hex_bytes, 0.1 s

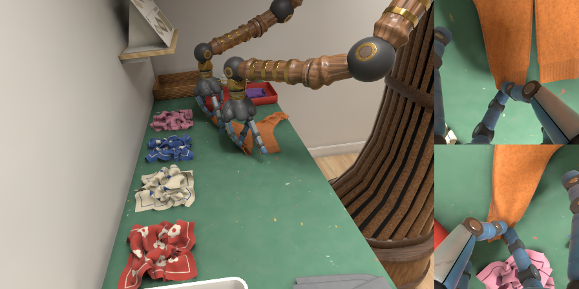R -88 589 1239, 0 100 0, -94 0 -35, 0, tips 0 -12 178, 115 0 177, 0 6 180, -115 0 177. L 33 586 969, 1 100 0, 78 0 62, 0, tips 0 0 176, 115 0 177, -7 -12 181, -123 0 175. Base. Camera 644, -5 52 85, 99 10 0

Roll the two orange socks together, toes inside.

8048007F7800800800FF8800800800800800800800800800800800800800800800800800800FF7800800800800800800800800800800800800800800800
